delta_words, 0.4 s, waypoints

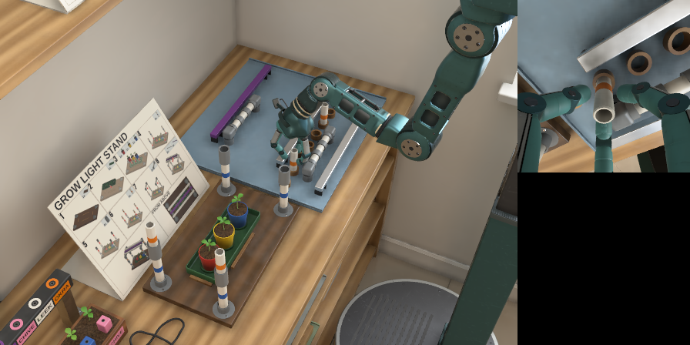R 93 1248 1302, 0 100 0, 100 0 4, 33, tips 0 -25 152, 21 12 153, -22 13 152. Base. Camera 1327, 0 71 70, 100 0 0

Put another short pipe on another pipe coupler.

R up 1 ccw 1 close 12t500506500i493496499m505497500 B500500500
